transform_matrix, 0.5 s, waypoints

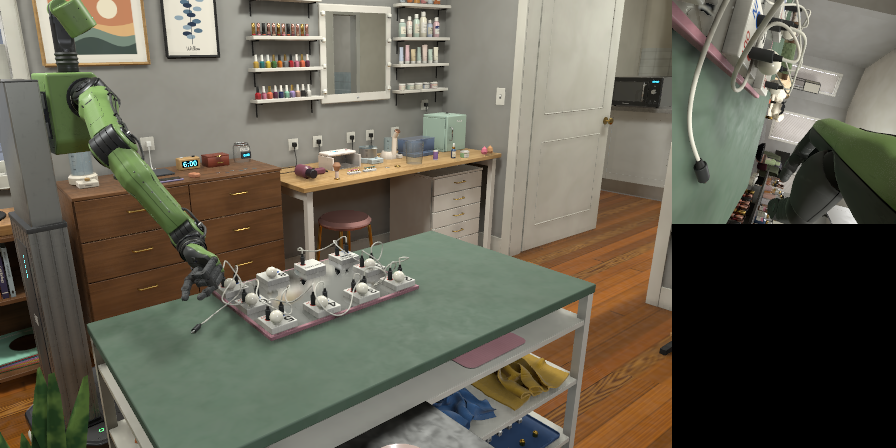R 7 -836 934, -76 -54 -36, 53 -83 14, 12, tips 15 28 124, 15 66 125, 6 44 74, -10 40 66. Base. Camera -446 -1850 1415, 62 73 -29, 76 -65 -2
matrix: 0.377 0.534 -0.757 0.007 0.091 -0.834 -0.543 -0.836 -0.922 0.136 -0.363 0.934; gripper: 0.012; thumb: 0.015 0.028 0.124; index: 0.015 0.066 0.125; middle: 0.006 0.044 0.074; ring: -0.010 0.040 0.066
base: 0.000 0.000 0.000

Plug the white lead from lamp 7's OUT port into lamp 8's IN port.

matrix: 0.486 0.540 -0.687 0.014 0.205 -0.834 -0.512 -0.818 -0.849 0.108 -0.517 0.887; thumb: 0.015 0.027 0.124
